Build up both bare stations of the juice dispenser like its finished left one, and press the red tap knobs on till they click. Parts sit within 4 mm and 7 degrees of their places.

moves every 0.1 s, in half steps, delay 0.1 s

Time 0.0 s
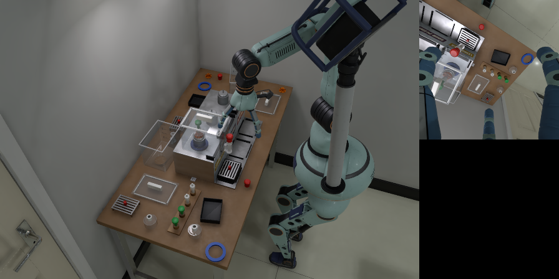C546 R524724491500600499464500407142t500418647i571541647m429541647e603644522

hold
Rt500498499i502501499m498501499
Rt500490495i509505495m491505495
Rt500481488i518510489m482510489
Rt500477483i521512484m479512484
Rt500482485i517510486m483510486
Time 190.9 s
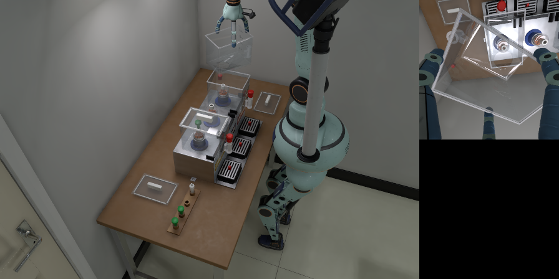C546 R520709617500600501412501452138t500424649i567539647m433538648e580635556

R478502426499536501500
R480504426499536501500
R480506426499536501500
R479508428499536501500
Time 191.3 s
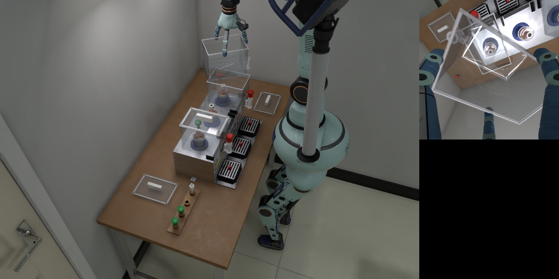C546 R515710601501600501402501479138t500424649i568539647m433539648e585634550

R479510428499536501500
R478512426499536501500i472491505m529490505
R479516428499536501500
R480526429499536501500
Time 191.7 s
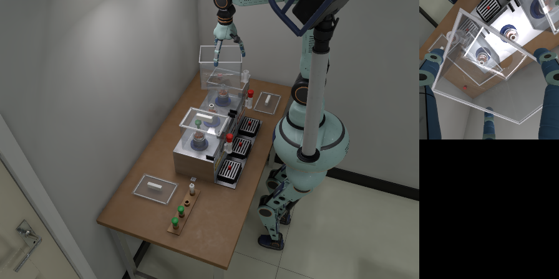C546 R511713584501600501400501506138t500424649i568539647m433539648e588633549

R480536435499534501500
R485554448499526501500
R489566463499518501500
R494558480499510501500t499511503m530491505
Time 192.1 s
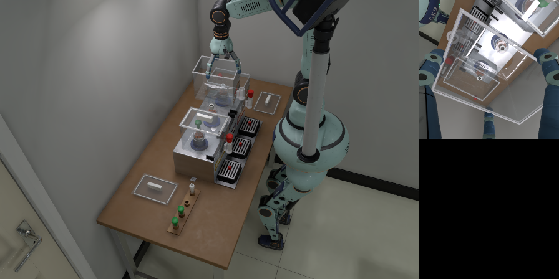C546 R507720571501600500404501529138t500424649i567539647m433539648e586633549

R499542490499504501500
R501522496
hold
Rt499510502
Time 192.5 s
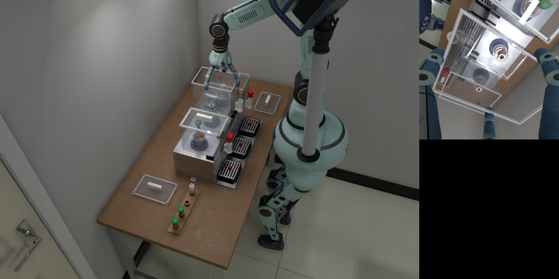C546 R506732567501600500407501536138t500424649i568539647m433539648e583634550

R499496501
R500498500
R503508497
R507518496
